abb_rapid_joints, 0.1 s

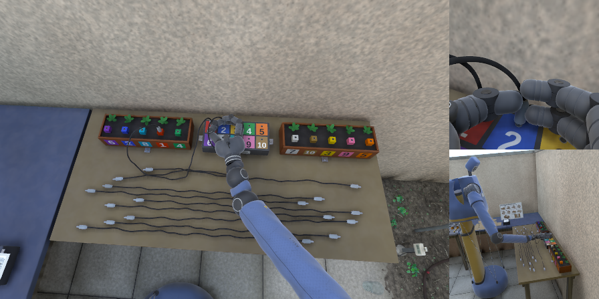R joints 23 38 -59 81 29 -8 131, 930 -253 85, 97 21 -13, 22 -97 12, 0, tips 0 -13 159, 15 5 158, -15 12 160. Torso joints 926. Base. Camera 423 -278 927, 40 2 -91, 2 -100 -1
MoveAbsJ [22.9,37.7,-58.5,81.4,28.8,-7.9,130.8], vmax, fine, tool0;
g_MoveTo 0.0;
Set_thumb [0.0,-13.3,159.2];
Set_index [15.2,5.3,157.9];
Set_middle [-15.2,12.0,160.4];
Set_torso [925.6];
Set_base [0.0,0.0,0.0];

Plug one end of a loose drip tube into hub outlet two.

MoveAbsJ [22.7,37.2,-58.5,80.4,29.0,-7.1,130.7], vmax, fine, tool0;
Set_thumb [0.0,1.3,149.5];
Set_index [15.2,-1.3,153.8];
Set_middle [-15.2,-3.1,152.9];
